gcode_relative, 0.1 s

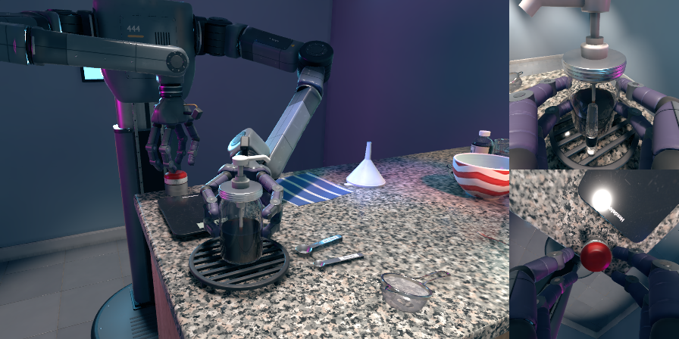R 350 6 88, 0 0 -100, 62 -78 0, 58, tips 22 -40 175, 22 38 175, -22 38 175, -22 -38 175. L 756 30 83, 86 -43 -26, -45 -89 0, 71, tips 22 44 176, 22 -46 177, -22 -46 176, -22 45 175. Camera 1281 -185 352, -87 40 -29, 42 91 0

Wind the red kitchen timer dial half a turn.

T1 G91 G1 X1.1 Y-0.1 Z-8.5 A0.0 B0.0 C0.0 S60.4
T1 M100 (thumb) 0.0 -1.1 0.7
T1 M100 (index) 0.0 3.8 0.3
T1 M100 (middle) 0.0 3.2 0.3
T1 M100 (ring) 0.0 -3.8 0.3
T2 G91 G1 X-0.2 Y0.6 Z0.3 A0.0 B0.0 C0.0 S75.2
T2 M100 (thumb) 0.0 2.0 0.3
T2 M100 (index) 0.0 -2.1 0.3
T2 M100 (middle) 0.0 -2.1 0.1
T2 M100 (ring) 0.0 1.8 0.1
